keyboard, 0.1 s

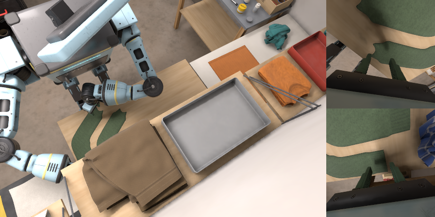R -247 1181 81, -5 100 7, 53 8 -85, 51. L -265 1172 423, -4 100 -6, -41 -7 -91, 51. Base. Camera 1988, 10 93 35, 99 -10 0

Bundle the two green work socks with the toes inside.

R> f3 L> f3
